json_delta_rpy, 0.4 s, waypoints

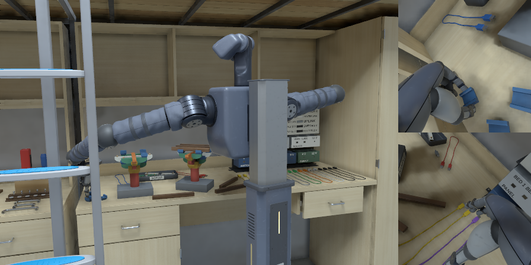R 383 -325 157, -18 20 -96, 96 26 -12, 96, tips 15 -12 123, 21 106 124, 4 106 125, -13 107 122, -28 104 102. L 570 542 22, 0 0 -100, -87 50 0, 15, tips 15 -25 124, 15 -67 126, 7 -44 73, -9 -40 65, -21 -39 58. Base. Camera -1040 752 478, 89 -45 -11, -45 -89 -2

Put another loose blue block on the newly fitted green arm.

{"right": {"position": {"x": -0.1, "y": 0.1, "z": 0.1}, "thumb": {"thumb_x": 0.0, "thumb_y": 0.1, "thumb_z": 0.0}}, "left": {"position": {"x": -0.7, "y": -0.3, "z": 16.2}, "grip": 0.00, "thumb": {"thumb_x": 0.3, "thumb_y": -3.6, "thumb_z": -0.8}, "index": {"index_x": 0.0, "index_y": 3.6, "index_z": -0.2}, "middle": {"middle_x": 0.0, "middle_y": 0.0, "middle_z": -4.2}, "ring": {"ring_x": -1.0, "ring_y": -1.0, "ring_z": -3.5}, "little": {"little_x": -0.1, "little_y": -1.0, "little_z": -3.1}}, "base": {"forward": -0.1, "left": 0.0, "turn_left": 0.0}}
